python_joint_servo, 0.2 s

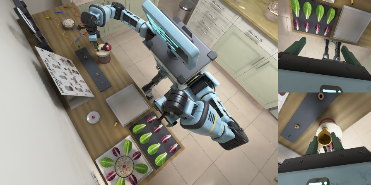R joints 118 77 -69 107 -83 111 -119, 429 -451 1034, -1 0 -100, -50 -87 0, 40. L joints 158 48 -93 105 124 -108 62, 413 240 1183, 0 0 -100, 0 -100 0, 110. Torso joints 390. Base. Camera 641 256 1819, -30 -26 -92, -81 58 10
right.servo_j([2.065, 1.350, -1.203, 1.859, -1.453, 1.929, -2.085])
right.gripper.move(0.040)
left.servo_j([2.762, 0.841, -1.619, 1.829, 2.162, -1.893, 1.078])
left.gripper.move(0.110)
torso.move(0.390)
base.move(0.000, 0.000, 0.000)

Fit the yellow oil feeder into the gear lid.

right.servo_j([2.049, 1.358, -1.209, 1.868, -1.458, 1.910, -2.090])
right.gripper.move(0.000)
